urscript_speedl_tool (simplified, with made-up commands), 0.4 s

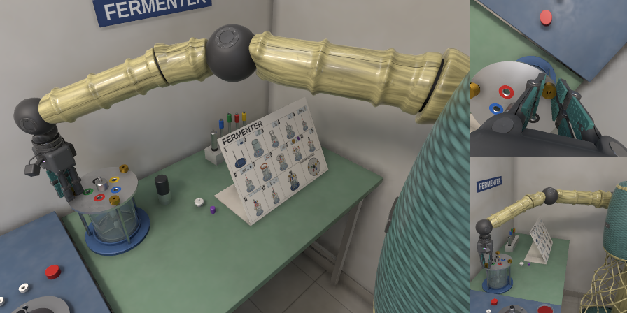R -472 580 644, 0 100 0, -86 0 51, 22. Base. Camera 784, -1 59 80, 100 2 0

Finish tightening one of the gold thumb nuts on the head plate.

speedl(in_tool([0.000, 0.001, -0.001, 0.00, 0.00, 1.21]), a=5)
rq_move(254)
set_base([0.000, 0.000, 0.000])
